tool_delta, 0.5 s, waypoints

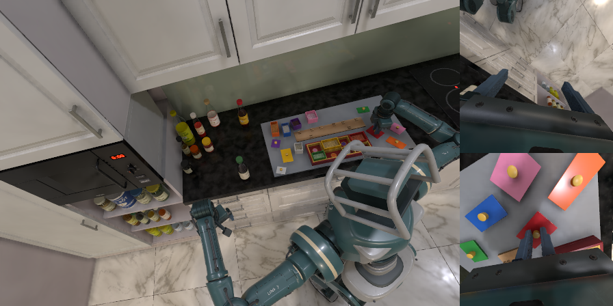R 521 1084 753, 0 100 0, -4 0 -100, 17. L -240 914 264, 0 100 0, -81 0 -58, 110. Base. Camera 1118, -18 82 54, 98 21 0

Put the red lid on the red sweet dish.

R500500490500500498483 L500500500 B500500500
